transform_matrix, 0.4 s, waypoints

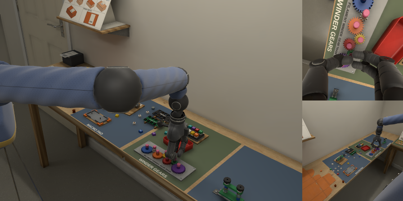R 762 -410 847, 0 0 -100, 80 60 0, 0, tips 0 -10 156, 15 8 159, -15 8 159. Base. Camera 224 -1320 1699, 37 79 -49, 91 -42 1
matrix: -0.605 0.797 -0.002 0.762 0.797 0.605 -0.004 -0.410 -0.002 -0.004 -1.000 0.847; gripper: 0.000; thumb: 0.000 -0.010 0.156; index: 0.015 0.008 0.159; middle: -0.015 0.008 0.159
base: 0.000 0.000 0.000

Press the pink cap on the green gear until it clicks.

matrix: -0.602 0.798 -0.001 0.762 0.798 0.602 -0.001 -0.411 0.000 -0.001 -1.000 0.828; thumb: 0.000 0.002 0.150; index: 0.015 -0.002 0.154; middle: -0.015 -0.002 0.154
